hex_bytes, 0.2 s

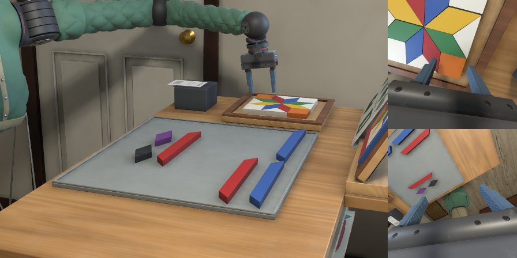R -165 60 1197, 0 100 0, -63 0 -77, 110. L 224 445 1896, 14 99 -5, -93 15 34, 64. Camera 508, 0 29 96, 100 0 0

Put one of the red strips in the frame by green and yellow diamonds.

8008028008008007FF0009D684D78D7DC80A8096A9
